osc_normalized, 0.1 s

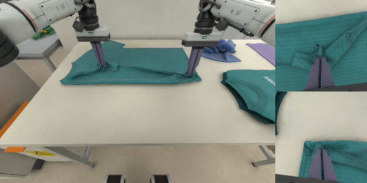R 558 -253 857, -26 0 -97, -1 100 0, 4. L 626 185 862, 0 0 -100, -2 100 0, 4. Base. Head 0 49. Camera 148 0 1180, 66 0 -75, 0 -100 0

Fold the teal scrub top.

[0.000, 0.000, 0.000, 0.000, 0.000, 0.000, 0.99, 0.000, 0.000, 0.000, 0.000, 0.000, 0.000, 0.99, 0.000, 0.000, 0.000, 0.000, 0.000]
